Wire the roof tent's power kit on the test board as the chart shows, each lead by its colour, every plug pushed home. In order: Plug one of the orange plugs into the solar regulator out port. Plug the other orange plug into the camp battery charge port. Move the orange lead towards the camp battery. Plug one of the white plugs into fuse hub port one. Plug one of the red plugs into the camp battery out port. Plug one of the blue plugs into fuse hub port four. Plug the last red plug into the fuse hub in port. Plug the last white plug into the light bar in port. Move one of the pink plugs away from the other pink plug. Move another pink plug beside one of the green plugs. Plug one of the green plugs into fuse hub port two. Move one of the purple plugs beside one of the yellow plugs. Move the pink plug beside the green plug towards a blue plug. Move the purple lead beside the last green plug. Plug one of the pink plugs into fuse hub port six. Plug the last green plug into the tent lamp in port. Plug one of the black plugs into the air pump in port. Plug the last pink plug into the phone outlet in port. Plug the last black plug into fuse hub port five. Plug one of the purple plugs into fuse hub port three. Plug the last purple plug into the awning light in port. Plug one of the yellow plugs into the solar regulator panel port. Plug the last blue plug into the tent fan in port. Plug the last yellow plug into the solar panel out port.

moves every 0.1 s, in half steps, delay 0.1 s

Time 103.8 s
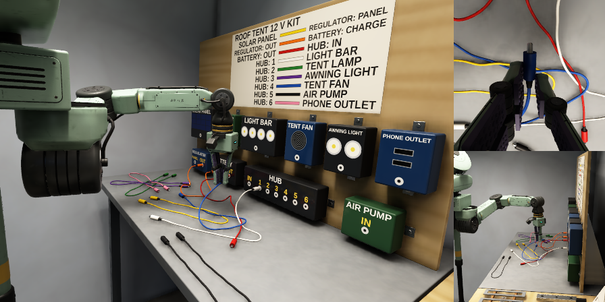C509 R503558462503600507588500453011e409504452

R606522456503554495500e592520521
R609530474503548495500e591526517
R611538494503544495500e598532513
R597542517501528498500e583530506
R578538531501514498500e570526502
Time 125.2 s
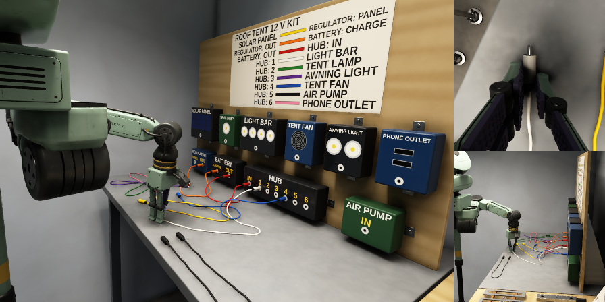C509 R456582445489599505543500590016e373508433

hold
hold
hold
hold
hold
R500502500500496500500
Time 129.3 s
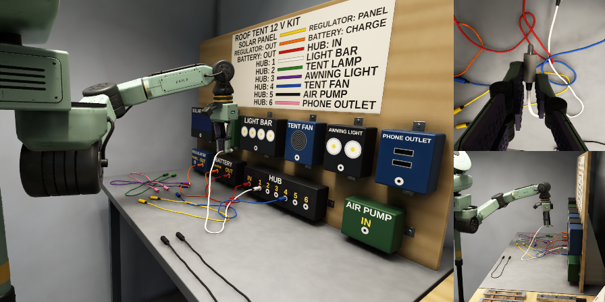C509 R504535484508599507566500425011e414502453

R569500548501516498500e576502509
R550502535
R530502522
R514500511
hold
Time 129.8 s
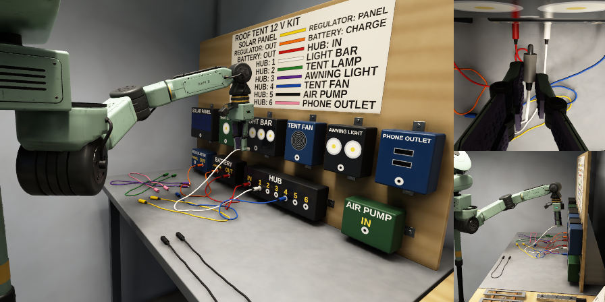C509 R517535493510599506557499418011e432502456

hold
hold
R506500507
R512498511502500499500
R517500514
R516500512
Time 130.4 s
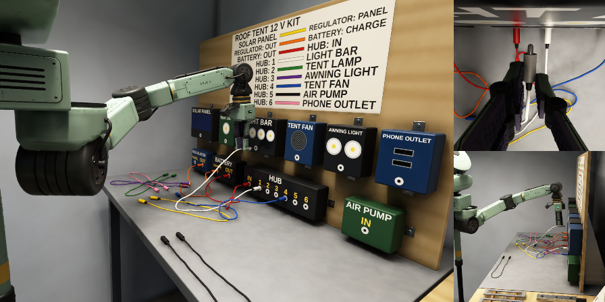C509 R519535495510599507557500418011e435502456

R514500511
R513500509
R512500507
R513500509504500499500
R513500509503500497500
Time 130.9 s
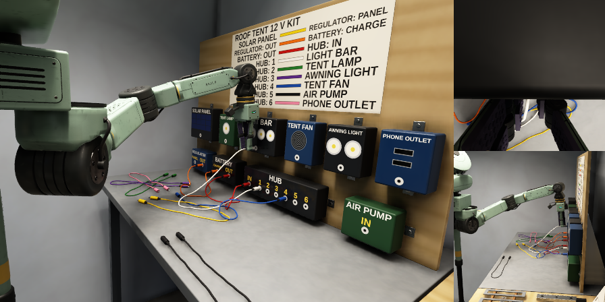C509 R522535497510599507557500418011e439503456

R515500508505500494500
R515500508504498493500
R515500508
hold
hold
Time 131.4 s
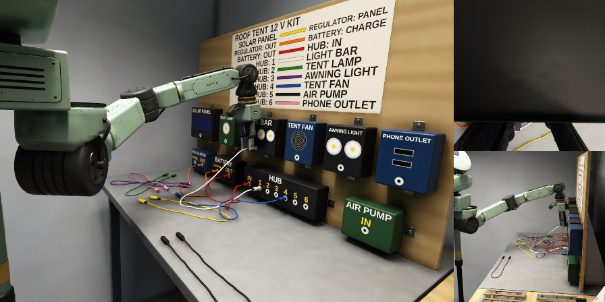C509 R524535498511599508558500418011e439503456

hold
R503500503501500498500
R498500501500500500512
hold
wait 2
R498498499
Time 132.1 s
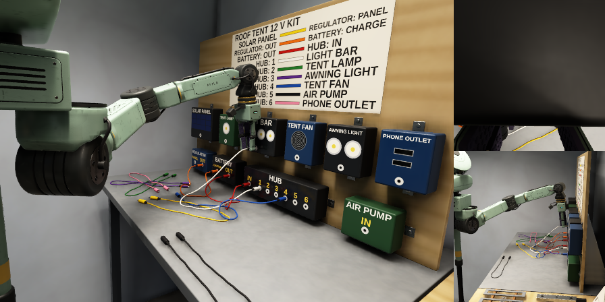C509 R523535498511599508558500418023e439503456

R492486494501500498500
R479474485503502497530e470480496
R450466467501508498500
R424468449499516498500
R407490448498532501500e396510493
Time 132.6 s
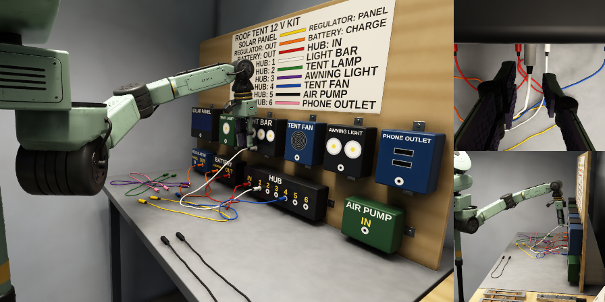C509 R516530493513599509555501416035e427500455

R408516457499548502500e402526494
R411538468497558503500e408538492
R418548478497562503500e416522483
R427552486497562503500e428526484
R430554490499564502500e438540487
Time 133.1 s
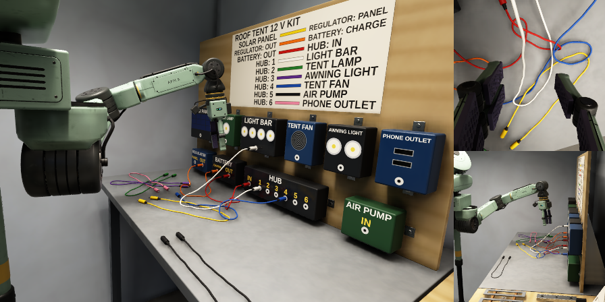C509 R496535484515599504518501402053e408505452

R433556493499564502500e447544489
R433556493499562502500e446522481
R433556493499562502500e448520478
R431558493501562502500e450534479
R429562494501560502500e452542479
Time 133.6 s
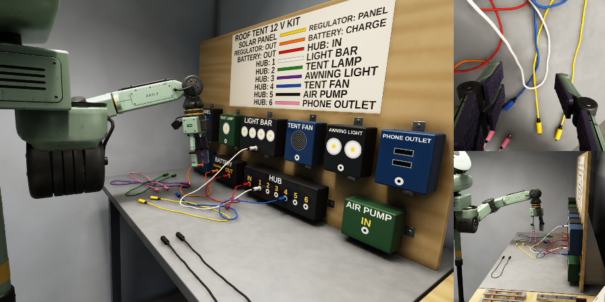C509 R478549482513599495463500407053e392513448

R429562492501558502500e450528473
R431558491501550502500e451512469
R442546494501538502500e460506472
R455536497501522502500
R472524498501510502500
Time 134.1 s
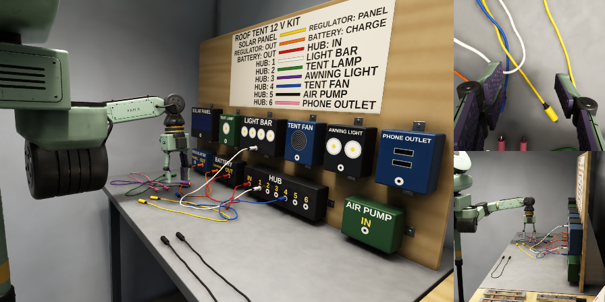C509 R460565480508599491423500436053e378521440

R487510500
hold
hold
hold
B500502500
B500507500
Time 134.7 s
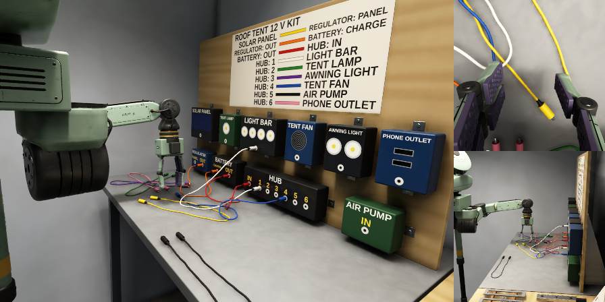C509 R457567480507599491422500437053e377522439

B500515500
B501523500
B501530500
B501535500
B500539500
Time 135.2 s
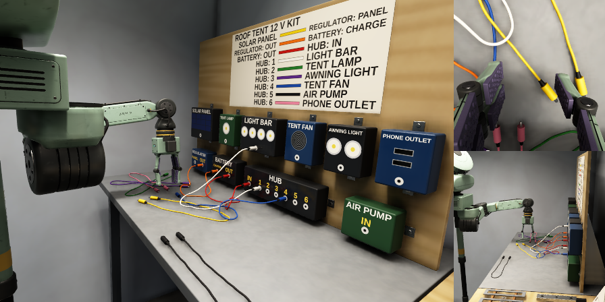C509 R451567490507599491422500437053e370522449

B501541500
B501541500
B501540500
B501537500
B501533500
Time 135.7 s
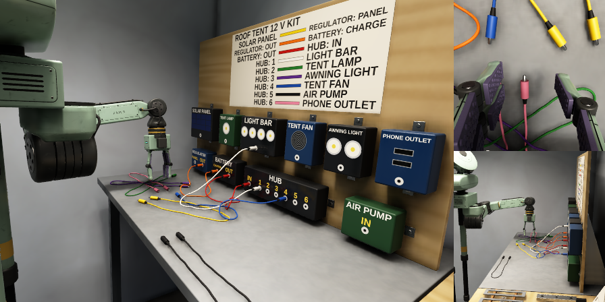C509 R440567506507599491422500437053e361522463

B500527500
B500521500
B500514500
hold
hold
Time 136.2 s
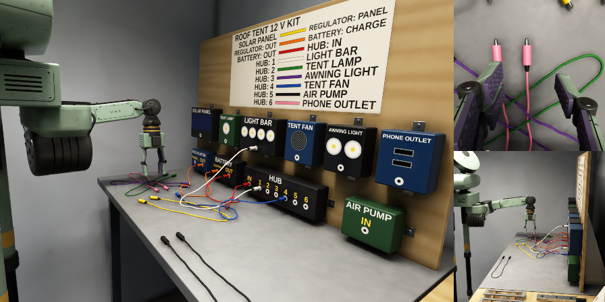C509 R433567516507599491422500437053e353522474

hold
hold
hold
R500508500500500500470
R502520499
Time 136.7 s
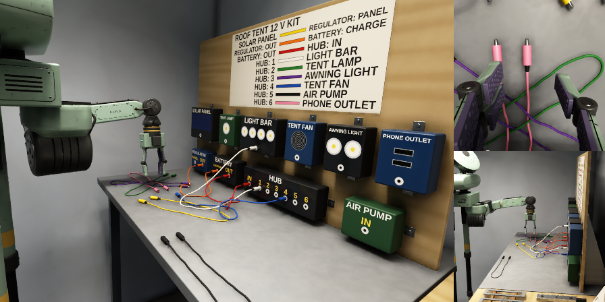C509 R433567515507599491422500437053e353522474

R504534501
R505544503
R502546501499500498500
R502544501e498520499
R500538500
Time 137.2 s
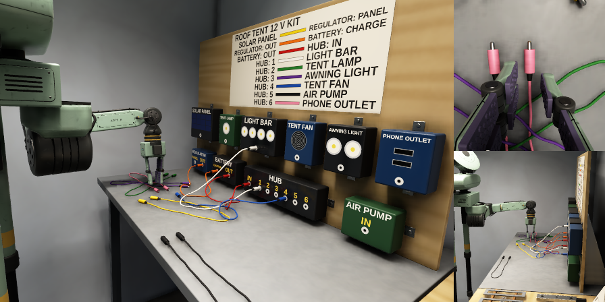C509 R434577515508599490422500437023e353527475

R500528500
R500520500
R500510500500500500476
R500506500
hold
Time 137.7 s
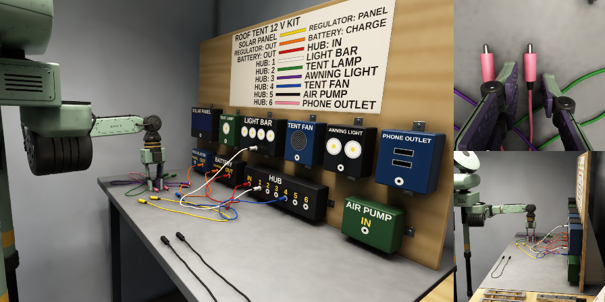C509 R434582515508599491422500437022e353530474

hold
hold
hold
hold
hold
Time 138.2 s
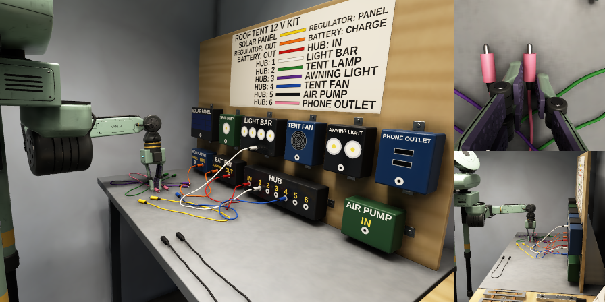C509 R434583515508599491422501437012e353530474

hold
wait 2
R498488501
R496472499500502500500
R485460498500512500500
R472458496500526500500
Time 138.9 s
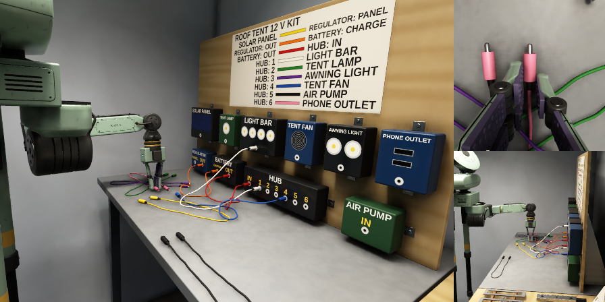C509 R434579515508599491421501438011e352528474

R465470496500544500500e486482488
R468488497500556500500e491490492
R470498498498564501500e494500495
R474500497501564502500e494482493
R474504497501564502500e491470490
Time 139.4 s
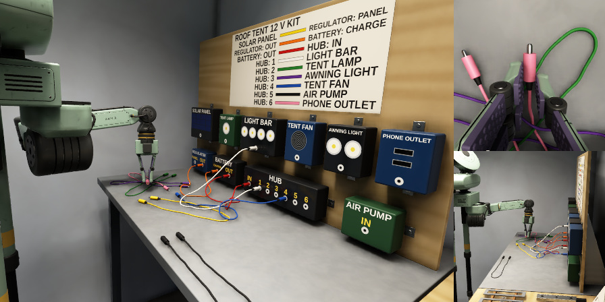C509 R426574515503599488402501478011e350526471

R474506497501564502500e491476490
R477512499500558500500e491498492
R480520497500552500500e492512494
R487528498500536500500e493518496
R491532498500520500500e495516497
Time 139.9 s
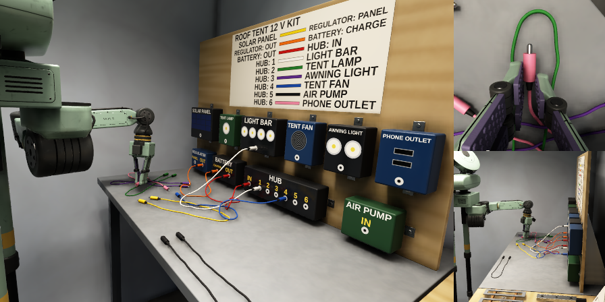C509 R420577514497599488404500529011e348525470

R496530499
R498520501500502500500
R500508500
R500502500500500500512
hold
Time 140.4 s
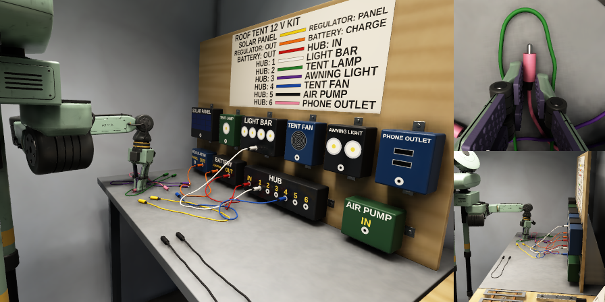C509 R419582514496599488406500534012e347527469

hold
R502502499
hold
hold
hold
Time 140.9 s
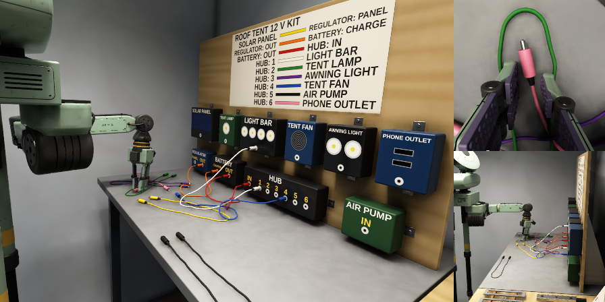C509 R419582514496599489406500534023e347527469

hold
R500492500500494500500
R502480499500484500530
R509466503500470500500
R519458507500456500500e514476511
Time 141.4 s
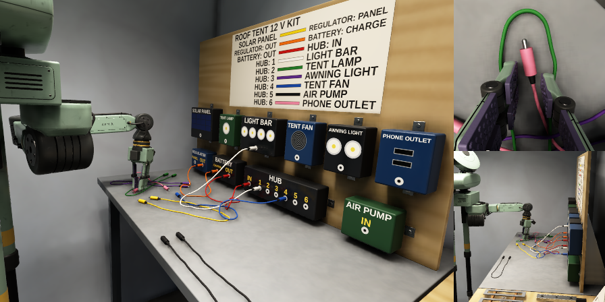C509 R419581514497599489404500530024e347526469

R532462509500446500500e519474515
R543472512500442500500e525480520
R548482515500442500500e530484524
R548488515500442500500e527488521
R550490514500442500500e527486519
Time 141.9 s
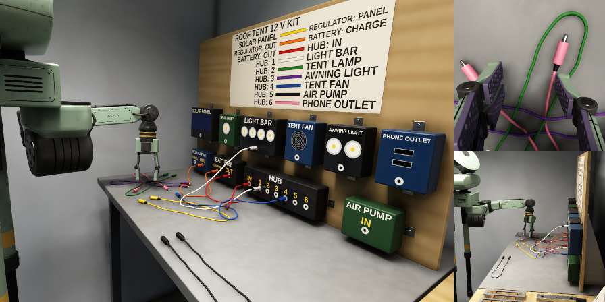C509 R429572517502599488402500479053e354520474

R550492514499444498500
R550494514499452498500
R544496514500464500500
R534498511500480500500
R525498507
